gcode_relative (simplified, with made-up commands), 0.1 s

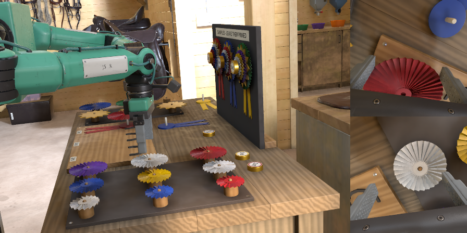R 472 -400 961, 0 0 -100, -25 -97 0, 103. L 491 35 946, 0 0 -100, 26 -97 0, 103. Base. Camera 401 -1429 1281, 14 96 -24, 98 -17 -8

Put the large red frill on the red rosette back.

T1 G91 G1 X0.3 Y-4.8 Z-6.9
T2 G91 G1 X0.0 Y0.0 Z0.0 A0.0 B0.0 C0.0 S97.0
